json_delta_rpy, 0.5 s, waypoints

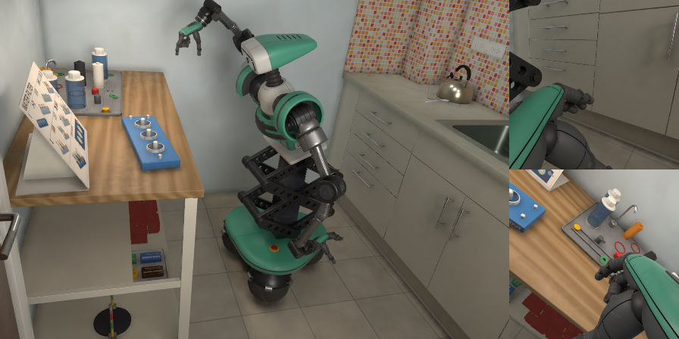R 417 -308 1082, 0 0 -100, 100 0 0, 58, tips 15 -3 124, 16 96 125, 6 44 74, -10 40 66, -21 39 60. L -112 351 380, -77 32 -55, 60 63 -48, 96, tips 15 12 123, 21 -106 124, 4 -106 125, -13 -107 122, -28 -104 102. Base. Camera 961 1511 1532, -41 -78 -47, -91 40 12

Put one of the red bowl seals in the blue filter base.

{"right": {"position": {"x": 0.2, "y": -0.1, "z": -0.1}, "grip": 0.28, "thumb": {"thumb_x": 1.2, "thumb_y": 20.7, "thumb_z": -17.4}, "index": {"index_x": 1.6, "index_y": -24.6, "index_z": -17.3}, "middle": {"middle_x": 0.2, "middle_y": -0.3, "middle_z": -0.3}, "ring": {"ring_x": -0.1, "ring_y": 0.1, "ring_z": -0.1}, "little": {"little_x": 0.3, "little_y": 0.0, "little_z": -0.3}}}
